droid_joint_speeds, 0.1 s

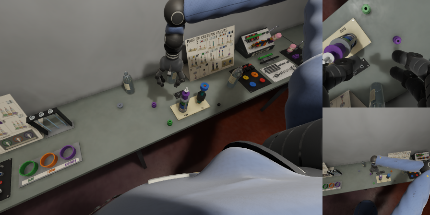R joints 101 50 -114 121 -72 -3 103, 635 -272 264, 2 2 -100, 56 83 3, 49, tips 0 -36 176, 15 35 178, -15 35 178. Torso joints 907. Base. Head -21 57. Camera 122 -33 889, 51 -19 -84, -36 -93 0

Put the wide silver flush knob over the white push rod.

[-0.14, -0.49, -0.02, -0.31, 0.14, -0.03, 0.18, 0.68, 0.000, 0.000, 0.000, 0.000, 0.000, 0.000, 0.000, 0.000, 0.000, -0.050, 0.000, 0.000, 0.00, 0.00, 0.00]
